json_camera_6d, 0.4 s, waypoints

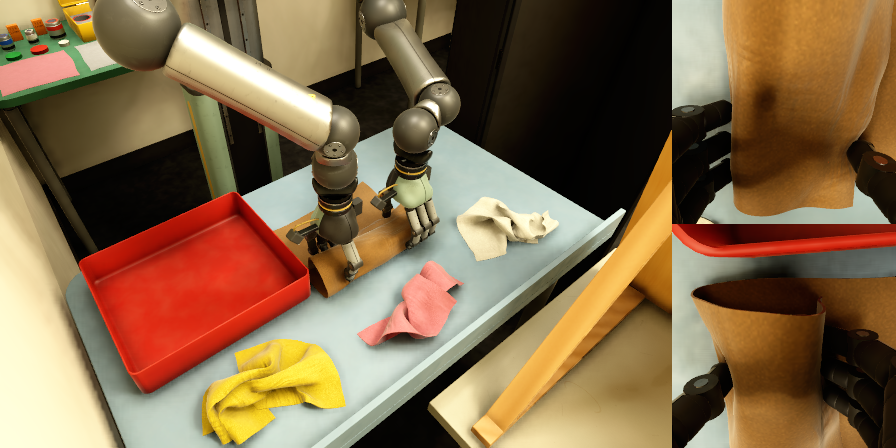R 0 72 904, 1 71 70, -60 -56 57, 57, tips 0 -42 145, 23 30 146, 0 32 146, -23 34 146. L 141 4 965, 2 71 71, -61 -55 57, 77, tips 0 53 145, 23 -41 146, 0 -41 147, -23 -39 147. Base. Camera 714, -2 -71 -70
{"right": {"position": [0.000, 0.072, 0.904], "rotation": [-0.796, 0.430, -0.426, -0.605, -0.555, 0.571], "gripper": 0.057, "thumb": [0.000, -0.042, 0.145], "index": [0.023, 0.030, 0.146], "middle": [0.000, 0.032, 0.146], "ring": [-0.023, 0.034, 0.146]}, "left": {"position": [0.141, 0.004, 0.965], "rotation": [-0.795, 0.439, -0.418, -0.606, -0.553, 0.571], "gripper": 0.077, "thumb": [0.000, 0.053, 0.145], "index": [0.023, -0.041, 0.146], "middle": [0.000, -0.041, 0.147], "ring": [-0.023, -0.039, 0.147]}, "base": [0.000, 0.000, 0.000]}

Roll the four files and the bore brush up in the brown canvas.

{"right": {"position": [0.003, 0.077, 0.903], "rotation": [-0.797, 0.428, -0.425, -0.604, -0.557, 0.570], "gripper": 0.042, "thumb": [0.000, -0.031, 0.143], "index": [0.023, 0.025, 0.145], "middle": [0.000, 0.025, 0.145], "ring": [-0.023, 0.026, 0.145]}, "left": {"position": [0.141, 0.007, 0.968], "rotation": [-0.797, 0.438, -0.417, -0.604, -0.553, 0.574], "gripper": 0.062, "thumb": [0.000, 0.044, 0.146], "index": [0.023, -0.037, 0.146], "middle": [0.000, -0.036, 0.147], "ring": [-0.023, -0.035, 0.147]}, "base": [0.000, 0.000, 0.000]}
